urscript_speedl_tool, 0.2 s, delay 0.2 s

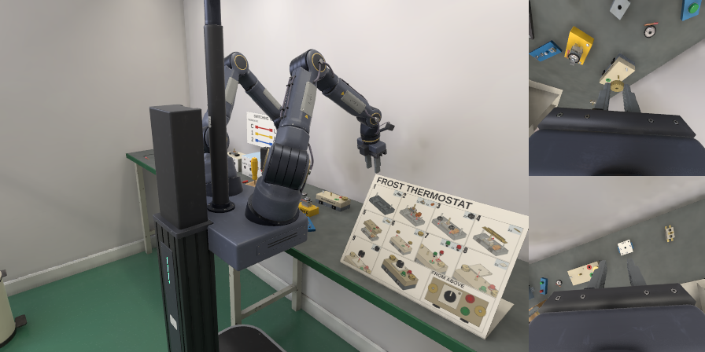R 425 399 1310, 23 94 25, 43 13 -89, 37. L 187 443 1479, 47 87 -18, 35 1 94, 22. Base. Camera 612, 0 31 95, 100 0 0

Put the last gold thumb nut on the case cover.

speedl(in_tool([0.001, 0.002, 0.001, 0.00, 0.00, 0.00]), a=5) # right
rq_move(170) # right
speedl(in_tool([-0.004, 0.048, 0.183, -0.04, 0.01, 0.00]), a=5) # left
rq_move(217) # left
set_base([0.000, 0.000, 0.00])
